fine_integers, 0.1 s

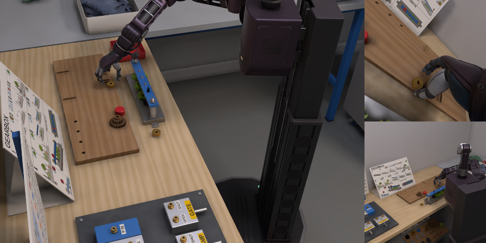R 590 -138 52, 0 0 -100, 96 29 0, 48, tips 13 9 105, 20 69 106, 5 69 105, -9 34 56, -19 34 49. Base. Camera 362 1374 1131, -3 -76 -65, -100 1 3
59023,-13815,5238,-18709,-25220,13,4756,1252,925,10468,2001,6931,10575,518,6950,10539,-853,3351,5560,-1854,3363,4917,0,0,0

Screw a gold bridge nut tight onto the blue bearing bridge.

59000,-13773,4791,-18715,-25222,14,4585,1255,1178,10469,1999,6729,10576,516,6702,10537,-862,3336,5518,-1797,3313,4969,-20,7,-3
